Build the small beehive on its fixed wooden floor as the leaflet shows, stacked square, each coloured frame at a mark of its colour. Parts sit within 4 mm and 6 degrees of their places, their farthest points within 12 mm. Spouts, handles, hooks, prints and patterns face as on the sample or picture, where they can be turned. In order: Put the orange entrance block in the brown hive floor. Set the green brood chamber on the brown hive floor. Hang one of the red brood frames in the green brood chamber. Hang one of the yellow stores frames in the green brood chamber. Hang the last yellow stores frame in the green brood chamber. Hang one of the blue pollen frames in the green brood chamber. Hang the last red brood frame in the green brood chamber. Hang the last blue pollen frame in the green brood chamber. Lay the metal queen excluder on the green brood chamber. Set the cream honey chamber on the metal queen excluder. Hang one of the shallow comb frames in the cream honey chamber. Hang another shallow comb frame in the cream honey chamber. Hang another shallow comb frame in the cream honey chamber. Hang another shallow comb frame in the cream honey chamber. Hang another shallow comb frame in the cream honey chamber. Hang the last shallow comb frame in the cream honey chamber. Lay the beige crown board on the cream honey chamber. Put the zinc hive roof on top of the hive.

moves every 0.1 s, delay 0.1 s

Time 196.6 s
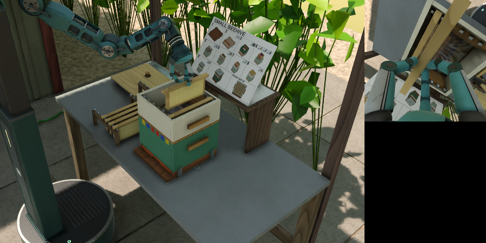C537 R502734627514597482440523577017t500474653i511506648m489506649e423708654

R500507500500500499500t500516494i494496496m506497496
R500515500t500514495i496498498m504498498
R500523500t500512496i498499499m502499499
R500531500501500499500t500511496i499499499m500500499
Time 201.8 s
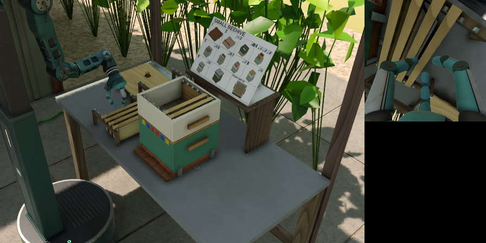C537 R423807691514597483440522576036t500474652i523513653m477513653e360743666

hold
R500503500t500499500m499500500
R500506500
R500510500
R500513500
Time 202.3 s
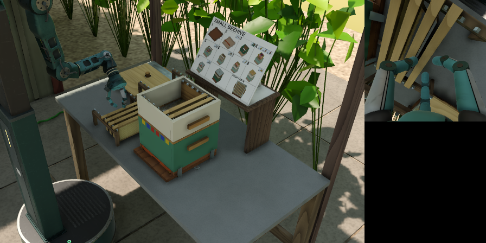C537 R422808691514598483440522576037t500473652i523513653m477513653e360743666

R500513500
R500511500
R501508500
R500505500
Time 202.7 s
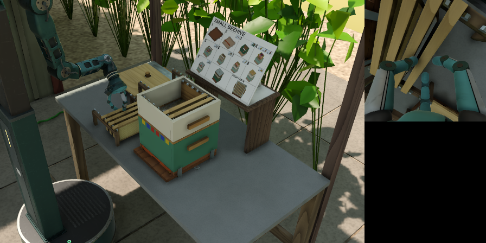C537 R422814690514597483439522576037t500473652i523513653m477513653e361743667

hold
R500501500
hold
Rt500504500i496497500m505497500
Rt500504500
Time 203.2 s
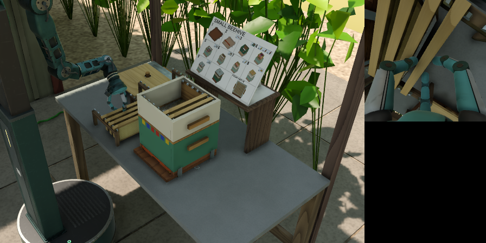C537 R423814690514598483440522576037t500473652i523513653m477513653e361743667

Rt500502500i496497500
Rt500502499i498499499m503498499
Rt500510496i489494494m512493494
Rt500518492i480488488m521488487
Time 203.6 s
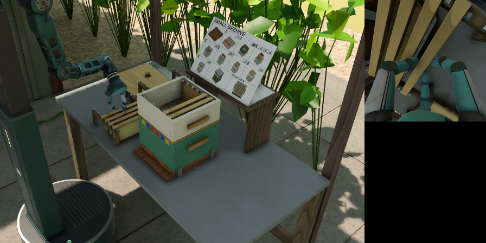C537 R423814690514598483440522576030t500475652i519511652m481511653e361743667

Rt500522490i476486485m525486484
Ri481489488m520488487
Rt500523489i482490488m519489488
Ri483490489
hold
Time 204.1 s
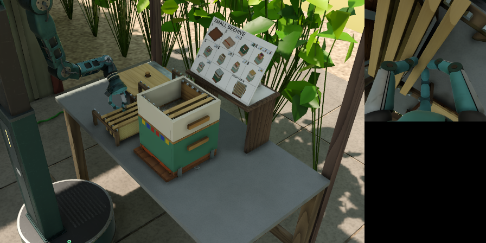C537 R423815691514598483439522576018t500474652i511506648m489506649e361743667

hold
R500496500
R499491501
R498481502
R497471503
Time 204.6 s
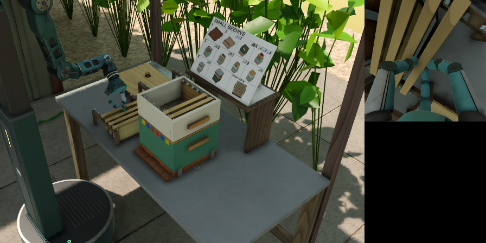C537 R422812691514598483439522576017t500474653i511506649m489506649e361743667

R497460504499499500500
R498453503
R503449500499500499500
R509449495499501499500
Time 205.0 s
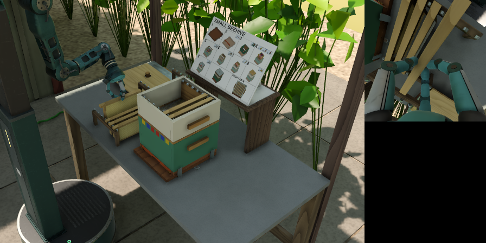C537 R421795692514597482439523576017t500474653i510506649m490506649e360744665

R516450489
R521453484498501500500
R525454480498501499500
R527455479498501498500
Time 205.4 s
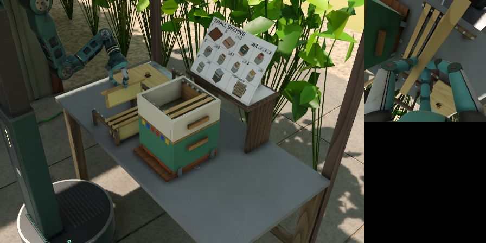C537 R428775687515597481440524576017t500474653i510506649m490506649e363743667

R528456478
R528457478498500499500
R529457477
R531458477
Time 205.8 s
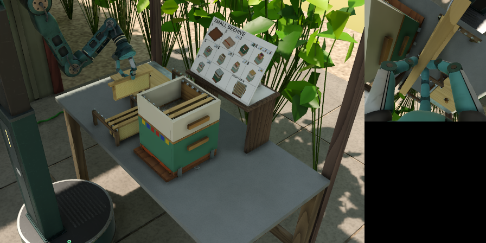C537 R440757678516596479441527576017t500474653i510506649m490506649e372741671

R533460476499500499500
R534462475
R535466474
R537470473500500499500
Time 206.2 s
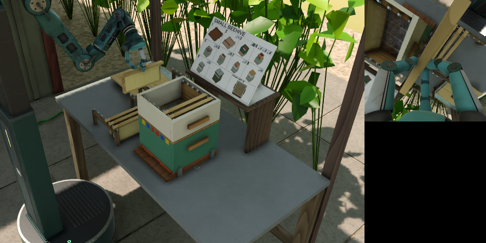C537 R453741667516596478441527576017t500474653i510506649m490506649e387735674

R539477471
R541483469
R543490467501499500500
R544495466
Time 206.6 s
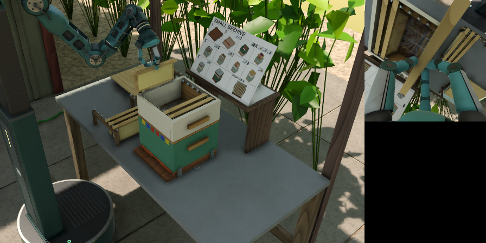C537 R470732655517596479441527576017t500474653i510506649m490506649e402728670

R544501466501500500500
R543504467501500500500
R539505470501500500500
R533505475501500500500
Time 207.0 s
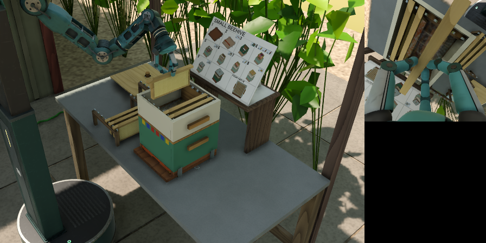C537 R488733641515597480440525576017t500474653i510506648m490506649e413719663

R523504483501500500500
R514503490
R506501496
hold
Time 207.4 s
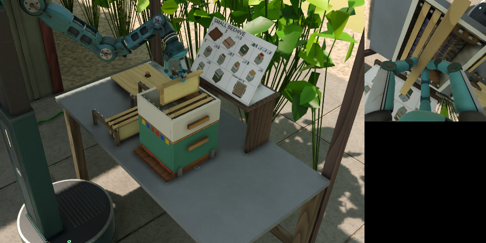C537 R497734634514597482440523577017t500474653i510506648m490506649e419713658

hold
hold
R500503500t500522490i487492491m514492490
R501507500t500518493i491495495m510494494
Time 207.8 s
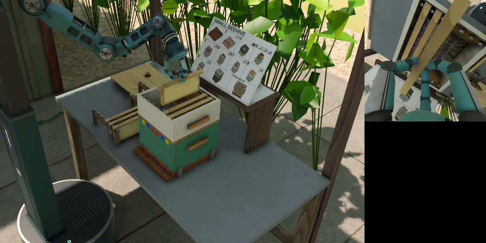C537 R497734634515597482440524577017t500474653i510506648m490506649e419713658

R500515500501500500500t500515494i494497496m506496496
R500523500t500513495i497498498m504498497
R500532500t500512496i499499499m502499499
R500536500t500511497i500500499m501499500
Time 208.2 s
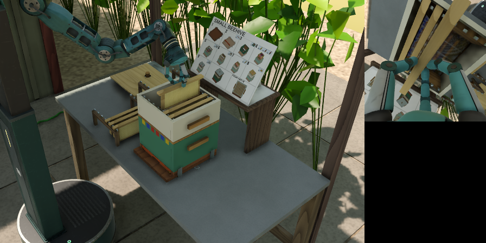C537 R497742634515597483440523577017t500473653i511506649m489506649e417715657

R499534500t500510497i501500500m501500500
R499530500m500500499
R500523500t500509497i501501501m499500500
R499517500
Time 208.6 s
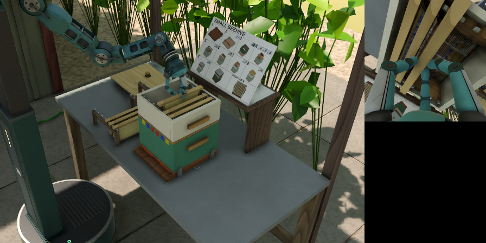C537 R497756634515597483440523577019t500473653i512507649m488507649e414719657

R500511500
R500507500t500508497
R500504500i501500500
R499503500m500500499
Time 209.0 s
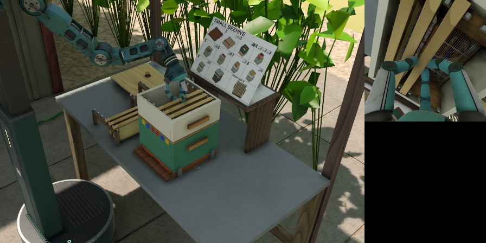C537 R497760633515597482440523577021t500474653i513508650m487507650e413720657

R500500499t500506498i503501501m498501501
R501498499t500503499i506504502m494504502
Rt500500499i509505503m491505503
Ri508505502m491505502
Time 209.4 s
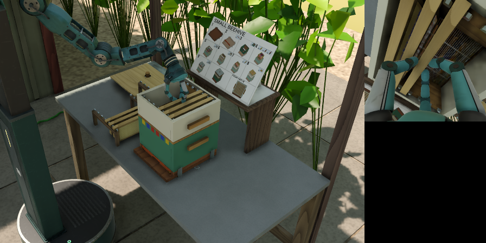C537 R497760633515597482440523577026t500474653i517510651m484509651e413720657

Ri506504501m493504501
Ri503501501m497502501
hold
Ri499500500m501500500
R499495501
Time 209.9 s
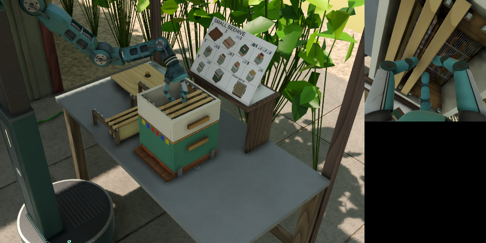C537 R497760633515597482440523577037t500474652i524514653m476514653e413720657

R497489502
R491484508
R483482515
R472483524
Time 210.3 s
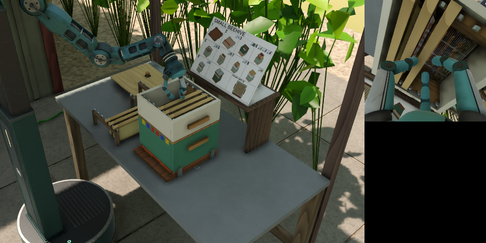C537 R495756635515597483440523577036t500474652i523513653m477513653e412720658

R463487530499499500500
R458493535
R456498536
R455504536
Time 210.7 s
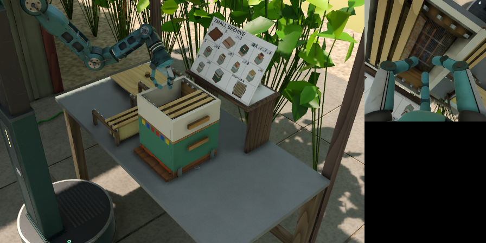C537 R480751648516597482440524576036t500474652i523513653m477513653e403728663

R455510535500500502500
R457517533
R459524531
R462532527
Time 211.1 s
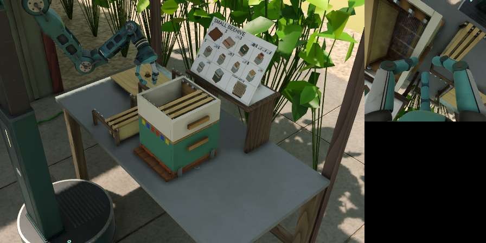C537 R462755662515597482439524576036t500474652i523513652m477513653e390735668

R465538524
R467543521
R469546519501500501500
R471547517
